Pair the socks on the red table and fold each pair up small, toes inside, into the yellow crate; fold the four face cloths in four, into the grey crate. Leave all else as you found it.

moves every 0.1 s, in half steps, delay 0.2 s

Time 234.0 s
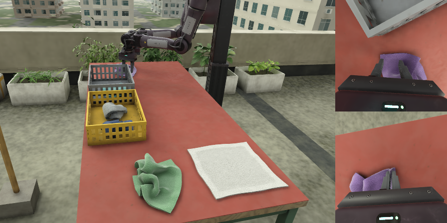C528 R445643707501600500599499517004e533582724 L444639654500600500404500526043e529582624

L506520501500486500500
L504516501500492500500
hold
L502500500
hold
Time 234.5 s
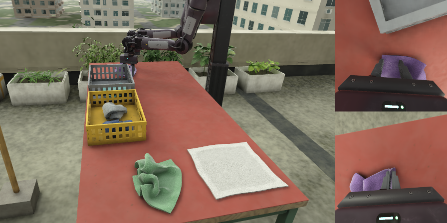C528 R445643707501600500599499517004e533582724 L446644654500600500401500514043e531582624

hold
L502502500
L502504500
L502506500
L502508500500500502497
L502508500
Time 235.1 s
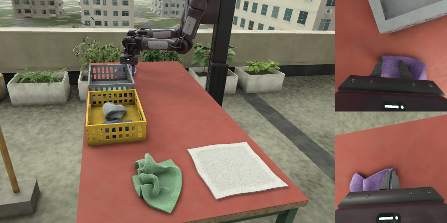C528 R445643707501600500599499517004e533582724 L445645654500600500401500514043e531582624

L502508500
L502508500500500498496
hold
L504508499500500500503
hold
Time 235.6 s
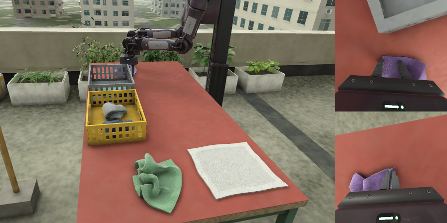C528 R445643707501600500599499517004e533582724 L445645655500600500401500514039e531582624

hold
hold
L504508499500500498490
L504508499500500498490
L504506499500500500490
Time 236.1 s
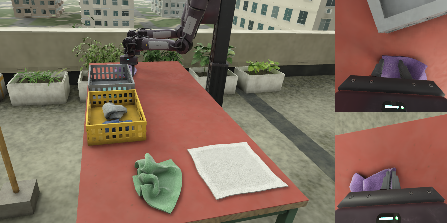C528 R445643707501600500599499517004e533582724 L445645655499600500401499514041e531582624

hold
L504508499500500500494
L506508499500500498504
L506508499500500498495
L506508499500500498490
